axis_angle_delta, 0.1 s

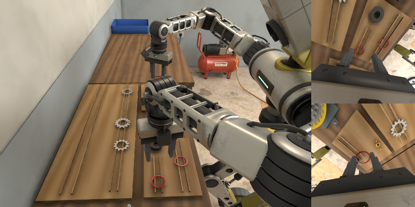R 444 -266 118, 0 0 -100, 90 -43 0, 40. L 426 178 102, 0 0 -100, -96 -28 0, 55. Base. Camera 428 584 554, 2 -82 -57, -100 -4 1

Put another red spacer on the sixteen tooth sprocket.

right position: -0.6 4.3 2.4; rotation: 0.94 -0.34 0.02 0.1; gripper: 3.1
left position: 0.1 2.5 -1.9; rotation: 0.33 -0.25 -0.91 1.3
base: 0.0 0.0 0.0
